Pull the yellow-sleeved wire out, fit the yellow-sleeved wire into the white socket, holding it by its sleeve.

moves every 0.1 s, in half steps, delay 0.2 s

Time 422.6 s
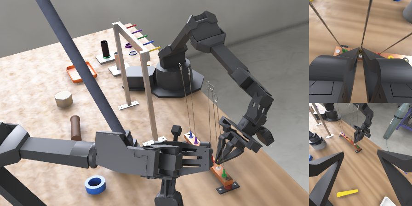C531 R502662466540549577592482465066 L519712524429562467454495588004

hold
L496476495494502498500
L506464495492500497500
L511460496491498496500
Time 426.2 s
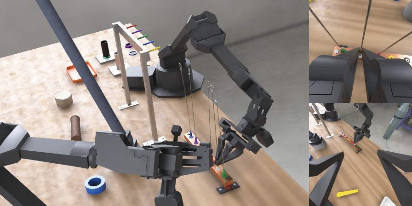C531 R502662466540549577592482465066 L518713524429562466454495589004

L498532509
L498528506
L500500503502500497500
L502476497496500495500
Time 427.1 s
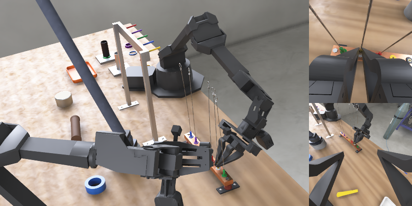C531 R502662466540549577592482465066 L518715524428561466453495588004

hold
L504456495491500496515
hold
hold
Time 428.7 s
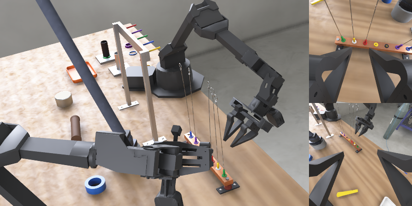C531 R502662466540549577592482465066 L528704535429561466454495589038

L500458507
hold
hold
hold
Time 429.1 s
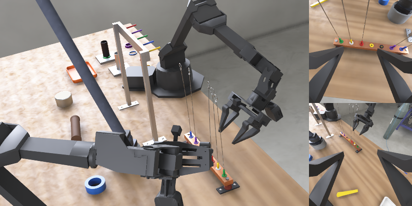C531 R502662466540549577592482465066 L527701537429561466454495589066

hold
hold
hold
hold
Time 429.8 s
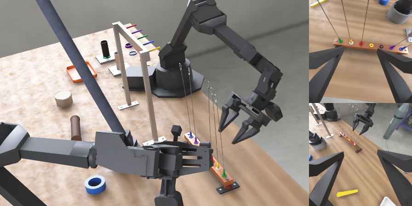C531 R502662466540549577592482465066 L527701537429561466454495589066

done
